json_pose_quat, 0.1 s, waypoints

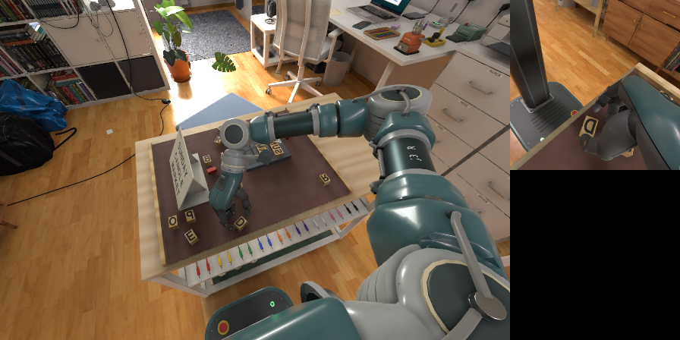R 324 -64 50, -37 -18 -91, -44 90 0, 23, tips 15 20 124, 15 73 125, 6 44 74, -10 40 66, -22 39 60. Base. Camera 121 -30 552, 55 -21 -81, -36 -93 0
{"arm": {"position": [0.324, -0.064, 0.050], "rotation": [0.206, 0.218, -0.953, 0.048], "gripper": 0.023, "thumb": [0.015, 0.020, 0.124], "index": [0.015, 0.073, 0.125], "middle": [0.006, 0.044, 0.074], "ring": [-0.010, 0.040, 0.066], "little": [-0.022, 0.039, 0.060]}, "base": [0.000, 0.000, 0.000]}

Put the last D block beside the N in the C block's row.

{"arm": {"position": [0.324, -0.064, 0.032], "rotation": [0.207, 0.219, -0.952, 0.047], "gripper": 0.017, "thumb": [0.015, 0.024, 0.124], "index": [0.015, 0.069, 0.125], "middle": [0.006, 0.043, 0.073]}}
